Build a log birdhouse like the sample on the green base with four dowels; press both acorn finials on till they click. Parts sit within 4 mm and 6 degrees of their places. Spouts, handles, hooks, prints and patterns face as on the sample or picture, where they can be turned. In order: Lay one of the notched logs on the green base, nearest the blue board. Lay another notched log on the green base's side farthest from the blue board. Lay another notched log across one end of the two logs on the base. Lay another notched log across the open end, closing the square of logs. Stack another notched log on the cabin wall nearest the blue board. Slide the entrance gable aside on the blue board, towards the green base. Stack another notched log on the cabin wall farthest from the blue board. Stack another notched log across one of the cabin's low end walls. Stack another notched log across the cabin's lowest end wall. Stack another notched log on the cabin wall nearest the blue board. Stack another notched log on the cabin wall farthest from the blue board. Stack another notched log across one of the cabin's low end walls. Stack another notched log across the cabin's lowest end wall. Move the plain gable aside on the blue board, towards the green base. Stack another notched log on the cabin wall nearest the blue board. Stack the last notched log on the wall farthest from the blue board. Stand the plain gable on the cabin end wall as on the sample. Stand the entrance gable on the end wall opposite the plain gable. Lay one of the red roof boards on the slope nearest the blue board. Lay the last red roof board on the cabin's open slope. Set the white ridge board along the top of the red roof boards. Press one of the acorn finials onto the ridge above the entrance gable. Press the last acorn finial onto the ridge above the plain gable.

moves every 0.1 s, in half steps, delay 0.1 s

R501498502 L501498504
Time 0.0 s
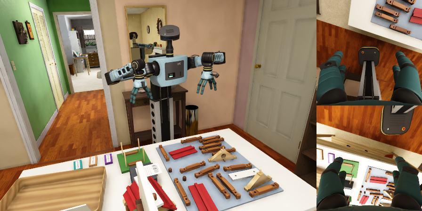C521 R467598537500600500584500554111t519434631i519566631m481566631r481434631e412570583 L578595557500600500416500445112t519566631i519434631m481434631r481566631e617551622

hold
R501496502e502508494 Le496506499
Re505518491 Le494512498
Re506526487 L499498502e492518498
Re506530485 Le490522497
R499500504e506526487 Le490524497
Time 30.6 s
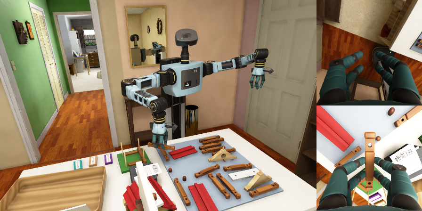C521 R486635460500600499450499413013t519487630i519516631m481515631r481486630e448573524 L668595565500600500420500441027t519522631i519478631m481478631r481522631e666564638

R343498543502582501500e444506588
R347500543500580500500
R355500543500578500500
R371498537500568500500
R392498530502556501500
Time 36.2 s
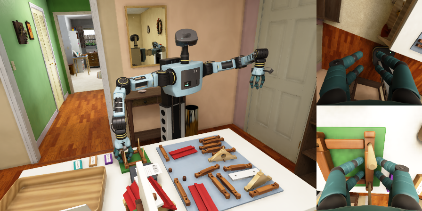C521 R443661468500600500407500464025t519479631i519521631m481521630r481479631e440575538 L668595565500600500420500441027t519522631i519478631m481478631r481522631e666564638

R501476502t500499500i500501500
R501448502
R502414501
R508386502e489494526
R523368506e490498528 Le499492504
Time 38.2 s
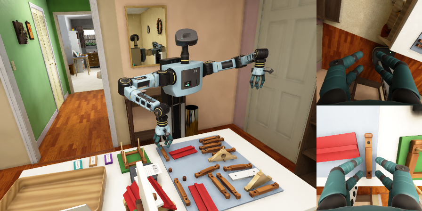C521 R499653482500600500404500471027t519478631i519521631m481522631r481479631e444574529 L668595565500600500420500441027t519522631i519478631m481478631r481522631e666563638

hold
hold
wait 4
R498512499498498499500
R499526498
R499538498
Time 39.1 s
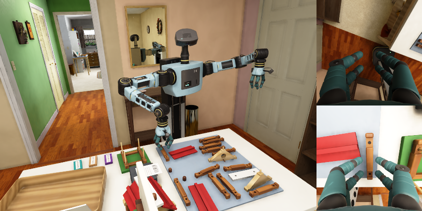C521 R499654481500600500404500472027t519478631i519521631m481522631r481479631e445574529 L668595565500600500420500441027t519522631i519478631m481478631r481522631e666563638

R498542499
R499538502
R499532502
R499520502
R499510502
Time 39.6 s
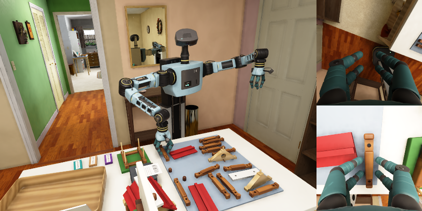C521 R499662481500600500404500471027t519478631i519521631m481522631r481479631e446575526 L668595565500600500420500441027t519522631i519478631m481478631r481522631e666563638

hold
hold
hold
Rt500505500i500496500m500494500r500505500
hold
Rt500505500i500496500m500494500r500505500
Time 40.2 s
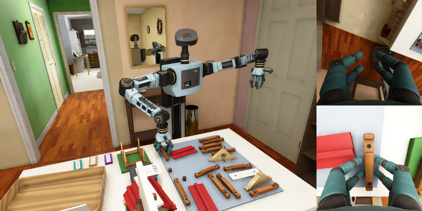C521 R499663481500600500404500471023t519481631i519520631m481519631r481481631e446575526 L668595565500600500420500441027t519522631i519478631m481478631r481522631e666563638

Rt500505500i500496500m500494500r500505500
Rt500502500i500496500m500499499r500501500
Rt500506498i500491497m500489496r500510496
Rt500518491i500473486m500471484r500529485
Rt500528483i500459472m500457470r500542471
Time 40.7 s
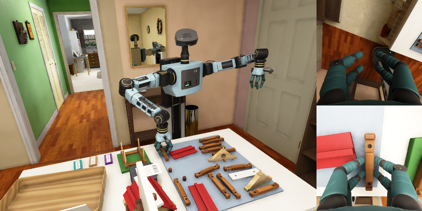C521 R499663481500600500404500471016t519485631i519517631m481516631r481484631e446575526 L668595565500600500420500441027t519522631i519478631m481478631r481522631e666563638

Rt500530481i500456467m500455465r500544466
hold
Rm500455464
hold
R499496502t500528483
R499484502
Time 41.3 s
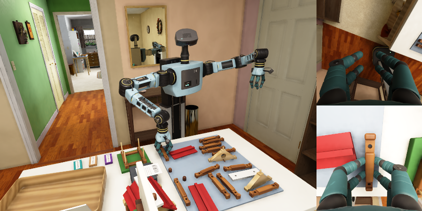C521 R499663481500600500404500471013t519487630i519516630m481515631r481486630e446575526 L668595565500600500420500441027t519522631i519478631m481478631r481522631e666563638

R498464501500498500500
R491430502500492500500
R481398501500482500500
R461384499500460500500e471496552
R440384498500440500500e467500559
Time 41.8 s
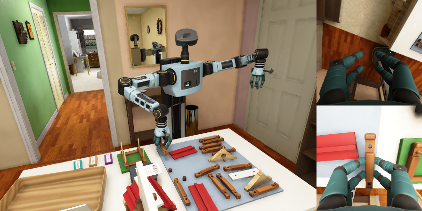C521 R497649481500600499407500463013t519487630i519516630m481515631r481486630e443573532 L668595565500600500420500441027t519522631i519478631m481478631r481522631e666563638

R426404498500426500500e471504558
R418430498500418500500
R416458497499416502500
R416480497501416502500
R416492497499416502500
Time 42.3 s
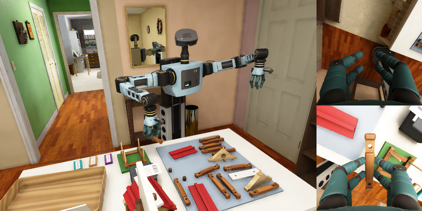C521 R481635480501600499440500420013t519487630i519516630m481515631r481486630e438573543 L668595565500600500420500441027t519522631i519478631m481478631r481522631e666563638

R416498497499416502500
R416498497499416502500e493504531
R418498496499416502500
R418498496499418502500
R422500497500420500500
